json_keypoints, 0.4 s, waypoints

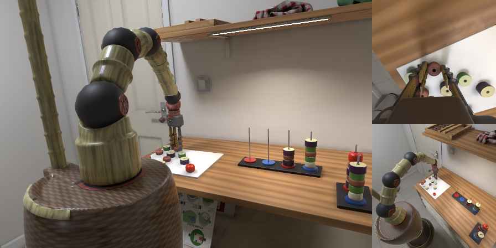R 663 353 37, 0 0 -100, -18 -98 0, 40. Base. Camera -320 -594 482, 73 65 -23, 65 -76 -8
{"arm": {"points": [663.4, 353.7, 157.2, 668.9, 382.9, 37.1, 658.0, 324.1, 37.2]}, "base": [0.0, 0.0, 0.000]}

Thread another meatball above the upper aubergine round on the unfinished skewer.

{"arm": {"points": [670.5, 305.0, 216.8, 676.2, 334.1, 96.8, 665.3, 275.6, 96.9]}}
